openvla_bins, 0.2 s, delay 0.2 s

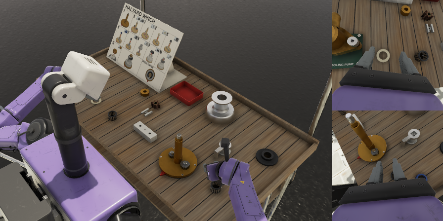R 156 194 1236, -21 6 98, 96 -18 22, 30. L -326 -77 1607, 60 30 75, 52 56 -64, 70. Base. Camera 1070, 1 -75 -66

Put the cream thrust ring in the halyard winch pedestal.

128 128 128 128 128 128 80 128 128 128 127 128 127 189 128 128 128
